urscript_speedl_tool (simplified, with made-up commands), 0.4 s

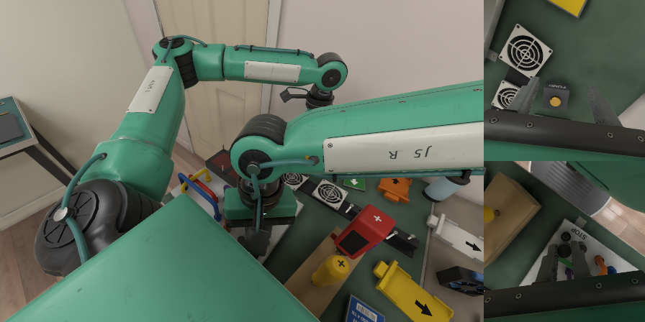R 29 357 135, 1 98 -18, -100 0 -5, 19. L 206 364 450, 0 100 0, 33 1 94, 72. Base. Camera 476, 0 72 70, 100 0 0

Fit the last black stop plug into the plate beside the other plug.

right: speedl(in_tool([-0.021, 0.003, 0.117, 0.00, 0.00, 0.00]), a=5)
right: rq_move(255)
left: speedl(in_tool([0.000, 0.000, 0.000, 0.00, 0.00, 0.00]), a=5)
left: rq_move(88)
set_base([0.000, 0.000, 0.000])
